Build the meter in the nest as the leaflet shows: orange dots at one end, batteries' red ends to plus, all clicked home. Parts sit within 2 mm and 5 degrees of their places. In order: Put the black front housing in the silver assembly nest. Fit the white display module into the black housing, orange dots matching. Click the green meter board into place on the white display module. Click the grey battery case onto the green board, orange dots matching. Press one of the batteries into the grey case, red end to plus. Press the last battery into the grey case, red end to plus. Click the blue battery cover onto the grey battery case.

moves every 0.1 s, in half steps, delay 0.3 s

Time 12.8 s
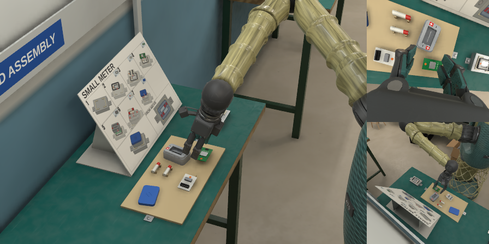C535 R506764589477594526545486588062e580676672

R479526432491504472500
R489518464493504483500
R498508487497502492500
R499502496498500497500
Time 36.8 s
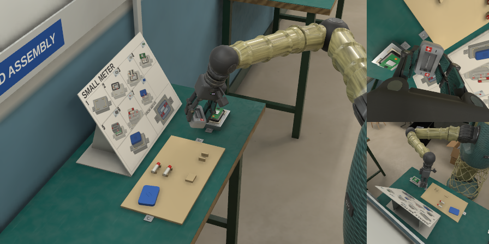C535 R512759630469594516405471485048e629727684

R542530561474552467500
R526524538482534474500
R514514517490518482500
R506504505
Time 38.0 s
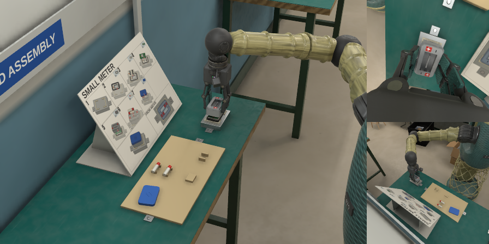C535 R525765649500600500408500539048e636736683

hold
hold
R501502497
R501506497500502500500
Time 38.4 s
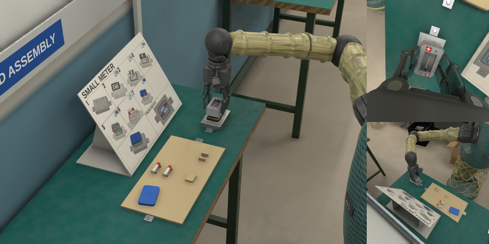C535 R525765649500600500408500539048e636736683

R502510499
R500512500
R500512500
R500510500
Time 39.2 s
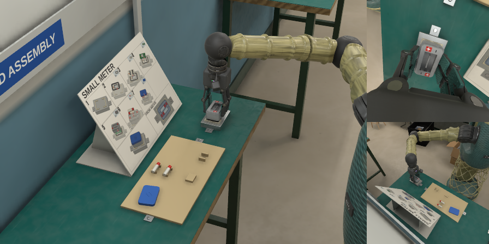C535 R525770649500600500408500540048e637737682

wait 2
R500506500
R500514500
R500522500
R500530500
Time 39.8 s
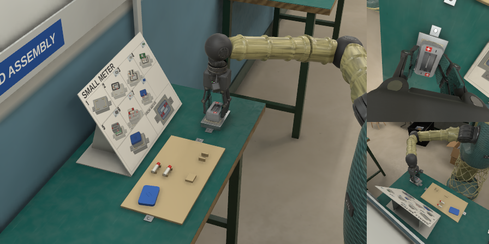C535 R525770649500600500408500540048e637737682

R500536500
R500538500
hold
hold
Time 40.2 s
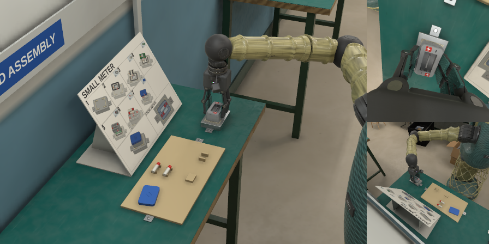C535 R525770649500600501408499540048e637736683

R502528499
R502520499
R502514499
R501508497
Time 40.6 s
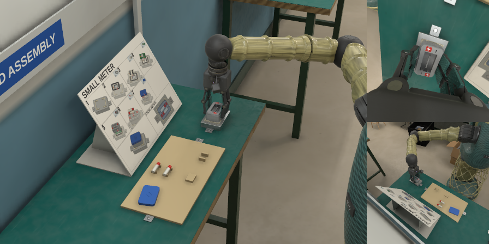C535 R525771649499600501408499540048e637736683

hold
hold
R501504497
R501500497
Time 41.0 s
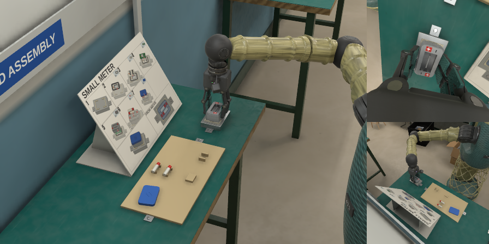C535 R525770649500600501408499540048e637737683

hold
R501500497497500499512
hold
R500498500500500500500
R500498500
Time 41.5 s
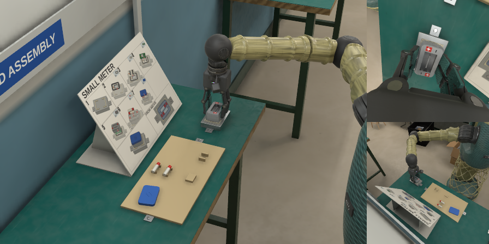C535 R525770649500600500408500540049e637737683

hold
hold
R501490497
R501478497
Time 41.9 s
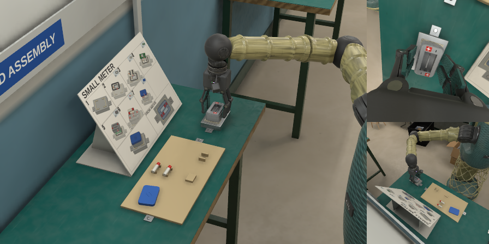C535 R525770649500600500408500540060e637737683

R494460492505500507500
R486446480507500514500
R470452450514500527500
R454468423518498536500
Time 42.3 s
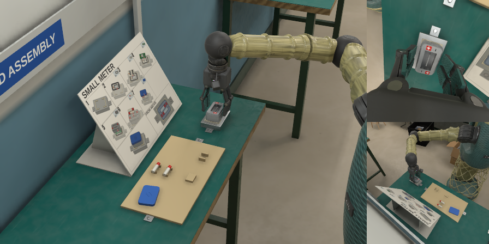C535 R525766649498600501408498539060e637736683

R442482402518498536500
R436492391513500530500
R443500396507500517500
R450502410502498506500
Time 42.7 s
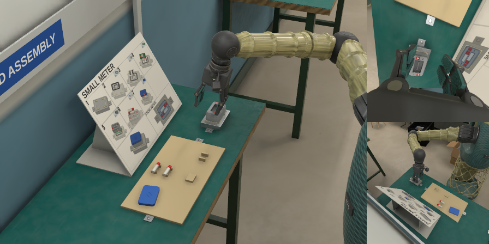C535 R517758637478597511411476538060e634733683

R454500420498498501489
R455502421498498497500e400374479
R454502420497500495500
R455506417494500492490
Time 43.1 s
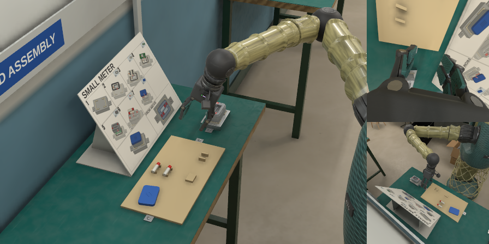C535 R505758616468593516414464536060e616711685

R457520418489498481500
R456528419485500471489
R458538425483500468500
R464546435483500468500
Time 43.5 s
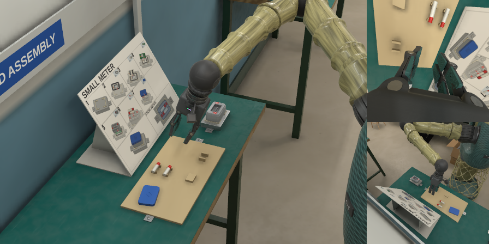C535 R495759598474595514412470536039e594685678

R478542457486500476500
R489528481491500487500
R499512496
R502502499
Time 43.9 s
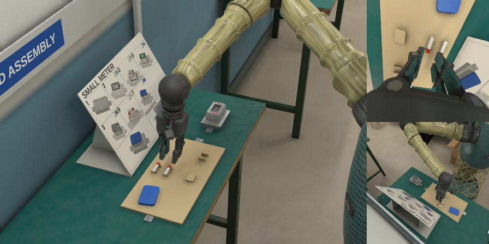C535 R486769583498600502408498538028e566671663

hold
hold
hold
R500500500
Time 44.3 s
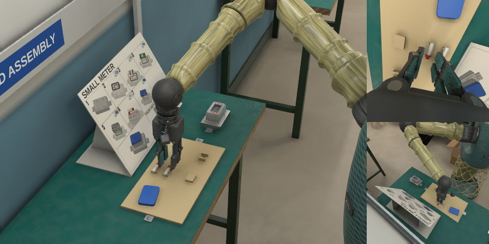C535 R486770582500600500408500538028e565672663

hold
R501500502
hold
hold
hold
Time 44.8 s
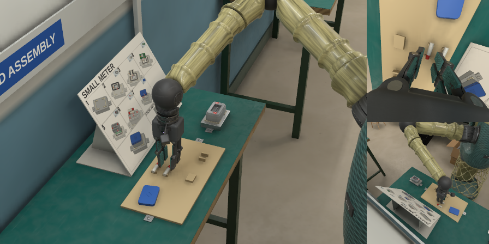C535 R486771583500600500408500538028e565672663

R500508500500500500493
R500518500
R500522500
R502520499500502500500
R502514499
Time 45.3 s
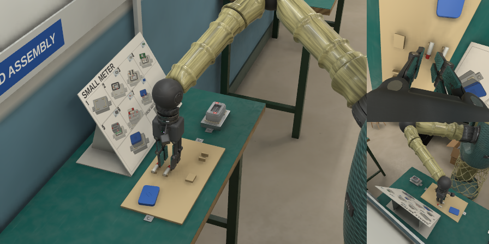C535 R486772583500600500408500538021e565672663

hold
R499500498
R501500497500500500486
hold
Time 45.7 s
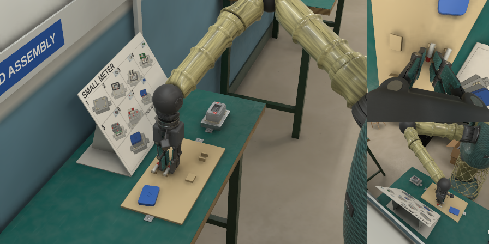C535 R486776583500600500408500539021e564673663

hold
R500498500
hold
R500498500500500500497
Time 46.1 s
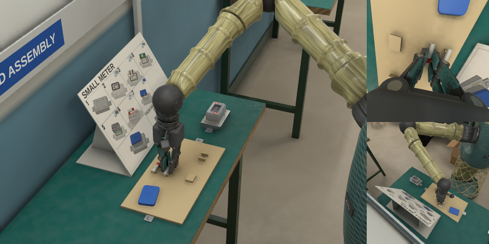C535 R486776583500600500408500539009e564673663

R499500498500500500497
R499500498500500500497
hold
R500498500
R500490500501500502500
R503478505502500503500
R512460521506500513500e544500525
R523444540512500524500e572512540
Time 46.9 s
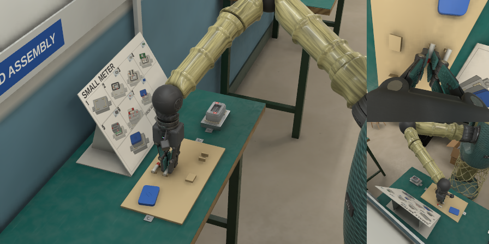C535 R486776583500600500408500539009e564673663

R534442564516500530500
R543452580517500532500
R544470584514500527500
R544488581511500519500
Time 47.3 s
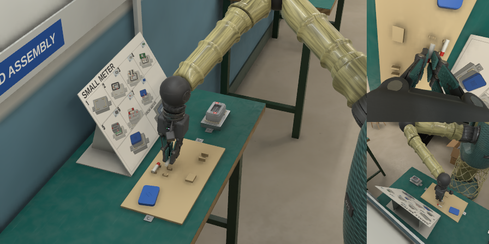C535 R489768588490599504408489539009e573674668

R542498578509502513500
R542500578
R545502579503500501500
R546502585e594626506
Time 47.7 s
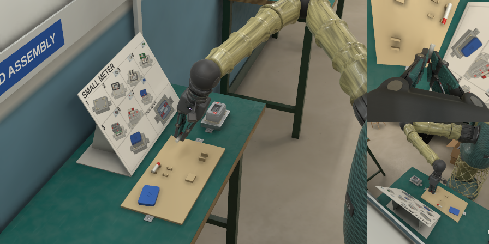C535 R499760608469594514413466536009e605697683

R549502592499500496500e597622496
R556500602495500486500
R558500601490502475500
R553508594486502466500
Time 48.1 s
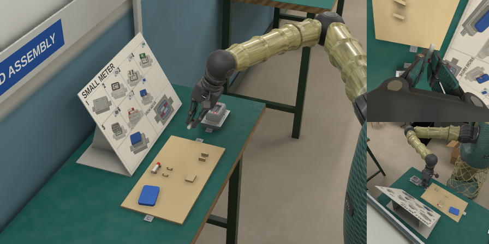C535 R507760622467593515414464536009e621718685

R548514583484500463500
R538514561486500469500
R523510537491500477500
R509506516496500488500
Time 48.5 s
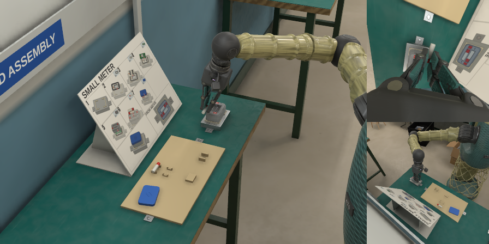C535 R521761646486599506409485539009e637737682

R502502503
R501500497501500497500
hold
hold
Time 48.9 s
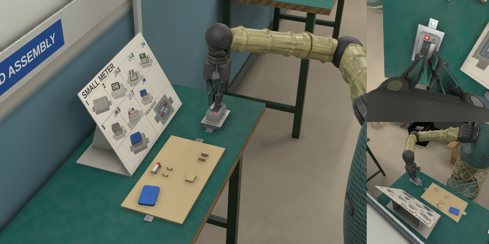C535 R525764654499600499408500540009e637737682

R502500496
R502502496
R501504497
R500506500
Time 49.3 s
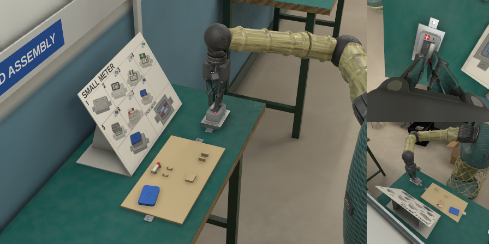C535 R525764654500600500408500540009e637736683

R500508500
R500508500
R500506500
hold
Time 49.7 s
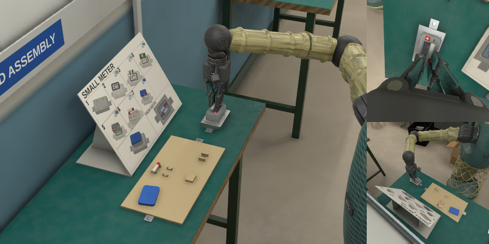C535 R525765653500600500408500540009e637736683

hold
hold
R500500500500500500506
hold
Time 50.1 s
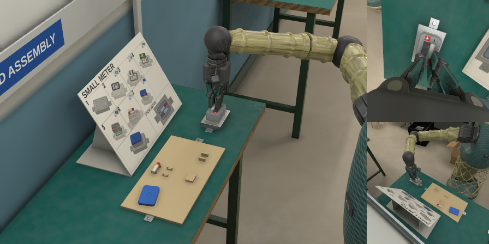C535 R525766653500600500408500540009e637736682

hold
hold
R501500497
R501494497
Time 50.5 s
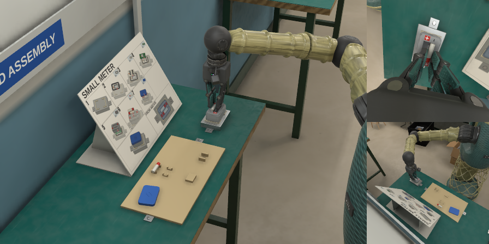C535 R525766654500600500408500540015e637736683

R502486499
R503478501505500497500
R504478499509500492485
R506488498514500485500
R507496500519500482500
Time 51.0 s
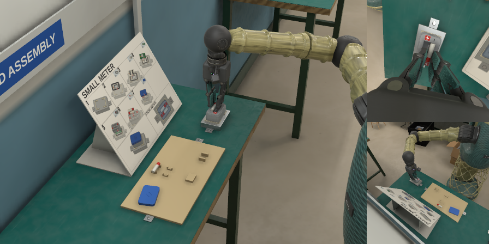C535 R525764654501600500408501540015e636735683

R507502500515500487500
R504508499507502493500
R503512501
R500516500
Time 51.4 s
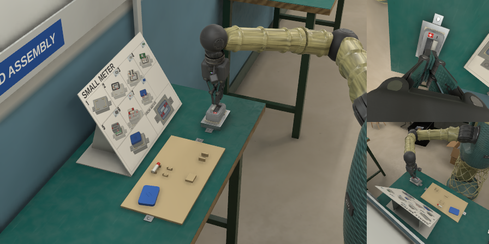C535 R526762654511599511408506540000e631728684

R499524498
R500532500
R500536500
R502538499
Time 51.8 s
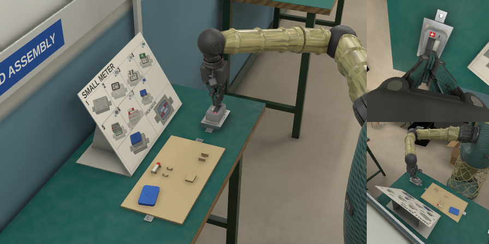C535 R527764654513598513409507541000e631728684

R502540499
hold
R500530500
R500518500
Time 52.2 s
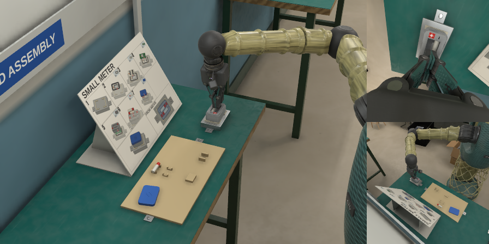C535 R527766654511599512409506541000e632728684

R500504500
R502490499502498496516
R502476499
R501464497502500499527
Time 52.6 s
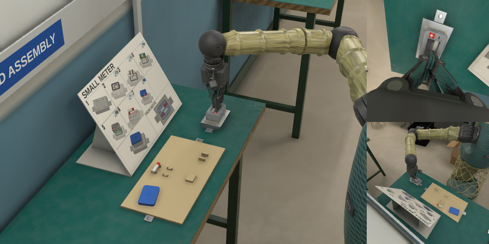C535 R527765654512599512409506541000e632729684

R499466496
R498474497
hold
R502496499
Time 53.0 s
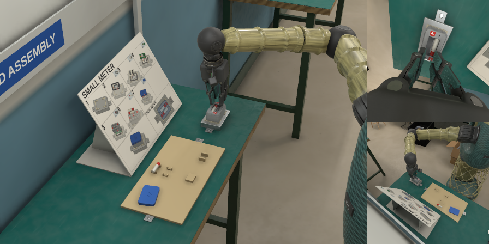C535 R527760654513598512409507540027e630727684

hold
hold
R499498498501500502500
R495494493502500503500
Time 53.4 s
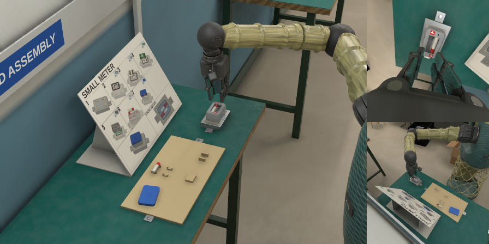C535 R527758654513598512409507540027e630726685

R484492477506498513500
R470494457510496525500
R453498433513496537500
R438498414514496541500
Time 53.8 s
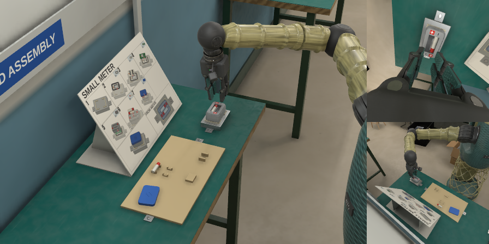C535 R526757653511598514409505540027e629726685

R430496403511496536500
R429498401505496528500
R429498401500496517500
R430498403495498511500
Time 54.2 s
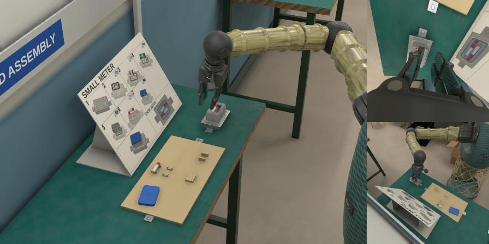C535 R514757639485596523410477537027e622718685

R431502404493498505500
R431510404490498500500
R431524404485498489500
R434540405480498478500
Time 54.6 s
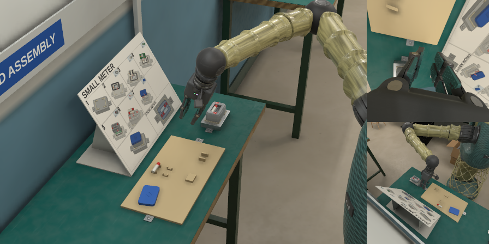C535 R501757620474594524412467535027e607701684

R437550410476498473500
R444550419475500471500
R463536443480500478500
R480520468485500486500
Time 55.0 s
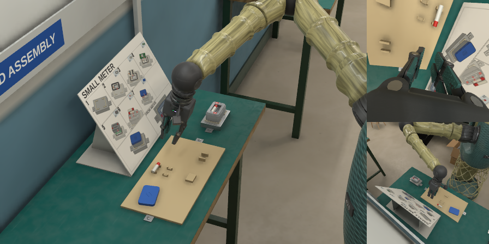C535 R485764597485598513409481537027e574677669

R494506487
hold
R499500498
hold
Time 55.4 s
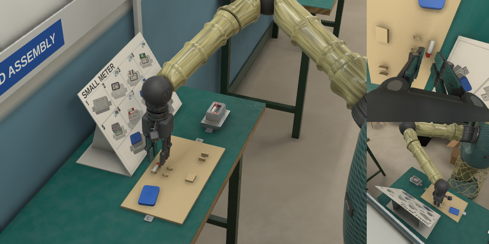C535 R478771586500600500408500538027e563676663

R500500500500500500493
R500506500
R500516500
R500522500
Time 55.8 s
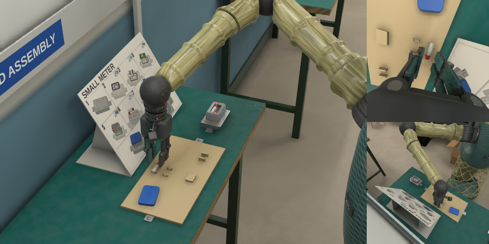C535 R477771586500600500408500538027e562676663

R500520500
R502512499
R502506499
hold
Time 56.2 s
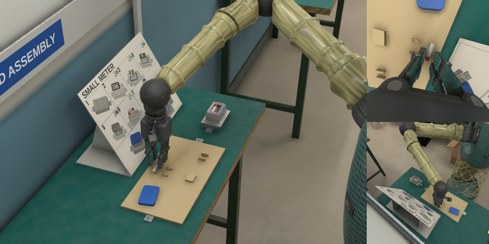C535 R477774587500600500408500538020e562677663

hold
R499500498500500500487
hold
hold
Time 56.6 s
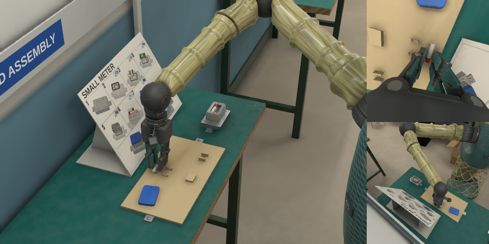C535 R477776587500600500408500538020e561678663

R500498500
hold
R500498500500500500497
R500498500500500500497
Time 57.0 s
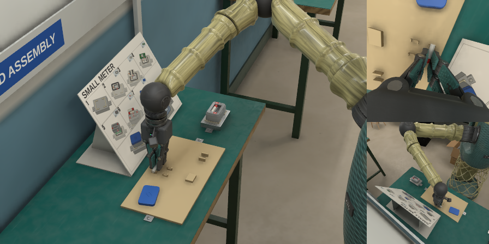C535 R478776587500600499408500538009e561678663

R499500498500500500497
R499500498500500500497
R500500500500500500497
R500498500501500502497
R500498500501500502497
R499498498500500500497
R499500498500500500497
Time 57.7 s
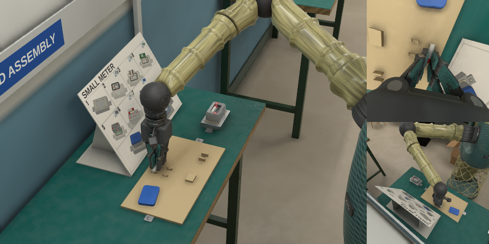C535 R478776587500600499408500538009e561678663

R500496500500500500497
R500488500500502500497
R505472504502510503497
R514452513503528508497e534496518
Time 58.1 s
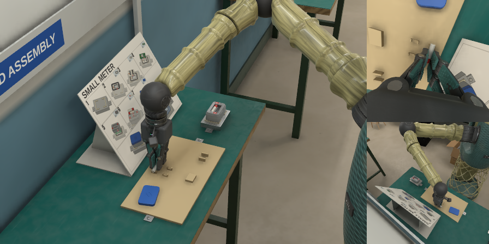C535 R477776587500600499408500538009e561678663

R523440526505546514497e555500530
R530444540505562521497
R537458547502572528497
R540478550500576532497
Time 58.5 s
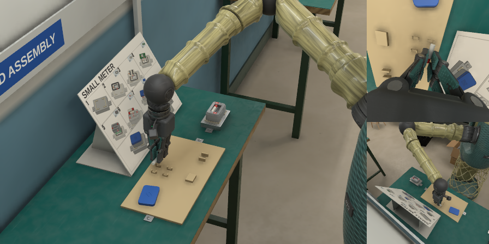C535 R479768589496600501415496552009e565677665

R541494552497576531497
R540498550492574530497
R540500550487574526497
R541500549483574521497
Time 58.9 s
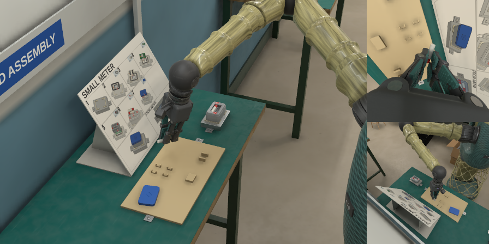C535 R487761600477597510456481588009e583681674

R540500548479572515500
R540500548476572512500
R540498550476572512500
R541500549476572512500
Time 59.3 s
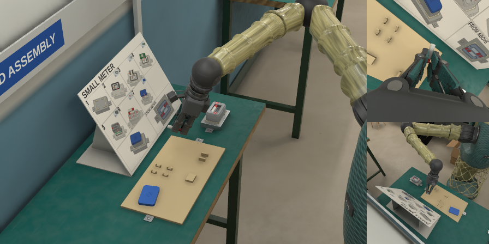C535 R497761612467593515520491598009e606700683

R541500549474572508497
R541500549473572504497
R541500549473572497497
R541500549470572489497e539538497
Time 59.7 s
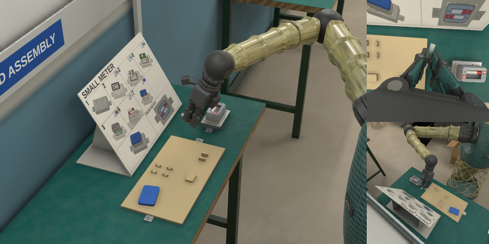C535 R506760623467593515568512572009e621717685

R543500551471574483497
R544500550475576478500
R542504546478576479500
R537508543484572480500
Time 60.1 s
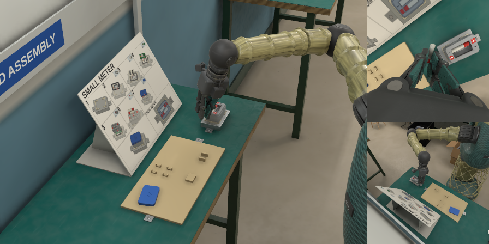C535 R515761633478597510594518529009e629726685

R528512534487558482500
R516512520494538487500
R507508507498520494500
R503502501
